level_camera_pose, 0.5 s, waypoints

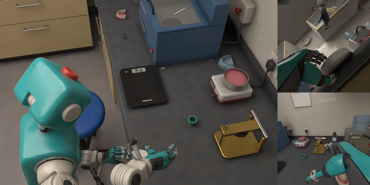R 59 790 472, 6 54 84, 100 -6 -4, 63, tips 10 -8 81, 14 69 82, 3 70 83, -8 70 80, -19 69 68. L -39 1040 568, 97 20 -10, -20 98 2, 38, tips 10 -6 82, 14 -53 82, 3 -55 83, -8 -55 80, -18 -54 72. Camera 1049, 0 76 65, 100 0 0
R515697368506554584600494496063t500500500i500500500m500500500r500500500l500500500 L490760392597520490480598502038t500500500i500500500m500500500r500500500l500500500

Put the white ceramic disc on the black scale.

L492760392597520490480598502013t501477496i499513498m500510499r500505500l500503500
